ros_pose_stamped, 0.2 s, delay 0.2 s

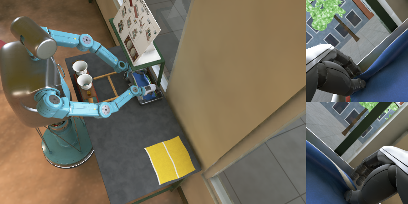R 711 -121 32, 45 0 -89, 89 0 45, 22, tips 15 29 124, 21 66 125, 4 66 125. L 693 67 30, 42 0 -91, -91 0 -42, 0, tips 16 -47 123, 21 -61 125, 4 -59 125. Base. Camera 197 -916 1500, 28 42 -86, 92 -39 10
right_pose: {position: {x: 0.7110, y: -0.1211, z: 0.0323}, orientation: {x: 0.687, y: 0.688, z: 0.166, w: 0.165}}
right_gripper: {position: 0.0220}
right_thumb: {thumb_x: 0.0149, thumb_y: 0.0287, thumb_z: 0.1242}
right_index: {index_x: 0.0212, index_y: 0.0656, index_z: 0.1253}
right_middle: {middle_x: 0.0039, middle_y: 0.0658, middle_z: 0.1253}
left_pose: {position: {x: 0.6926, y: 0.0667, z: 0.0299}, orientation: {x: -0.690, y: 0.690, z: -0.154, w: 0.154}}
left_gripper: {position: 0.0000}
left_thumb: {thumb_x: 0.0161, thumb_y: -0.0466, thumb_z: 0.1232}
left_index: {index_x: 0.0214, index_y: -0.0613, index_z: 0.1248}
left_middle: {middle_x: 0.0040, middle_y: -0.0592, middle_z: 0.1247}
base: {forward: 0.0000, left: 0.0000, turn_left: 0.000}

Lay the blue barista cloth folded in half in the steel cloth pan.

right_pose: {position: {x: 0.7127, y: -0.1208, z: 0.0328}, orientation: {x: 0.685, y: 0.687, z: 0.173, w: 0.173}}
right_gripper: {position: 0.0227}
right_thumb: {thumb_x: 0.0149, thumb_y: 0.0280, thumb_z: 0.1243}
right_index: {index_x: 0.0213, index_y: 0.0655, index_z: 0.1253}
right_middle: {middle_x: 0.0037, middle_y: 0.0658, middle_z: 0.1251}
left_pose: {position: {x: 0.6927, y: 0.0667, z: 0.0297}, orientation: {x: -0.690, y: 0.690, z: -0.154, w: 0.154}}
left_thumb: {thumb_x: 0.0186, thumb_y: -0.0713, thumb_z: 0.1101}
left_index: {index_x: 0.0203, index_y: -0.0447, index_z: 0.1182}
left_middle: {middle_x: 0.0048, middle_y: -0.0508, middle_z: 0.1207}
